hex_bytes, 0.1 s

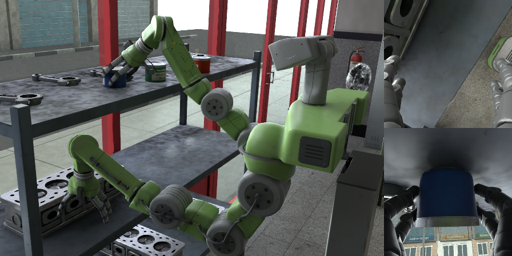R -264 275 1421, -67 70 25, -35 0 -94, 73, tips 18 -46 147, 18 43 147, -18 43 147, -18 -46 147. L -320 665 1150, -9 97 24, 99 10 -7, 126, tips 18 74 147, 18 -74 147, -18 -74 147, -18 74 147. Camera 1861, 1 31 95, 100 -3 0

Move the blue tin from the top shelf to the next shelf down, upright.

8008008008008008008F080083F7FB8007A57F28007A87F08008607FA800800800800800800000800800800800800800800800800800800800
